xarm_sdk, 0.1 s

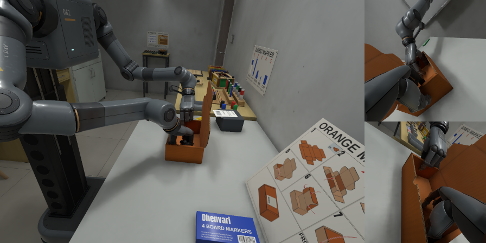R 531 -154 821, 7 -7 -99, 65 76 -1, 27, tips 17 17 124, 26 78 125, 6 44 75, -13 40 67. L 544 12 849, 10 -17 -98, 3 99 -17, 0, tips 17 -36 122, 24 -57 123, 6 -46 61, -14 -43 57. Base. Camera 518 -720 1249, 2 88 -47, 100 2 8
right.set_servo_cartesian([530.9, -153.7, 820.7, -179.6, 5.9, 139.3])
right.set_gripper_position(240)
right.move_thumb(17.0, 17.3, 123.6)
right.move_index(26.4, 77.9, 124.9)
right.move_middle(5.6, 44.0, 75.1)
right.move_ring(-13.1, 40.2, 66.8)
left.set_servo_cartesian([544.0, 12.2, 849.1, -170.2, 5.9, 179.4])
left.set_gripper_position(0)
left.move_thumb(16.9, -35.9, 122.3)
left.move_index(24.4, -56.8, 123.4)
left.move_middle(5.6, -45.7, 61.5)
left.move_ring(-13.5, -42.6, 56.8)
base.move(0.0, 0.0, 0.0)

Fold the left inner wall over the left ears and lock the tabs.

right.set_servo_cartesian([533.0, -154.8, 815.7, -179.0, 6.0, 139.2])
right.set_gripper_position(252)
right.move_thumb(16.9, 17.4, 124.3)
right.move_index(26.3, 80.2, 125.4)
right.move_middle(5.6, 44.0, 75.5)
right.move_ring(-13.1, 40.3, 67.2)
left.set_servo_cartesian([545.9, 14.8, 843.0, -170.5, 5.3, 179.3])
left.move_thumb(16.9, -36.9, 122.3)
left.move_index(24.4, -55.8, 123.4)
left.move_middle(5.6, -45.2, 63.3)
left.move_ring(-13.5, -42.6, 56.7)
